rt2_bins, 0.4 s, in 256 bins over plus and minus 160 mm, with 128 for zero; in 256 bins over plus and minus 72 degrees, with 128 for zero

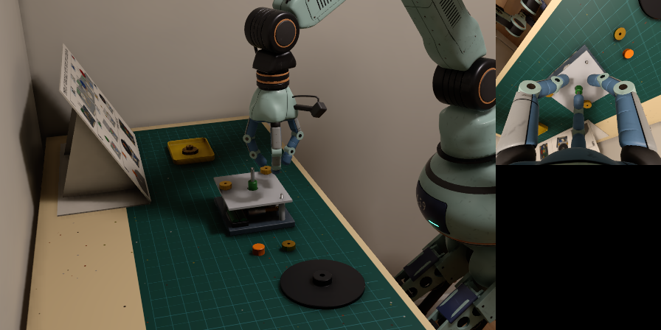R 472 183 126, -1 0 -100, 94 33 -1, 34, tips 0 -25 147, 21 12 147, -21 13 146. Base. Camera 779 1306 621, -20 -90 -40, -97 23 -3

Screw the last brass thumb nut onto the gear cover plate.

0 130 160 119 129 128 208 194 128 128 128 128 128 128 128 128 128 128 128 128
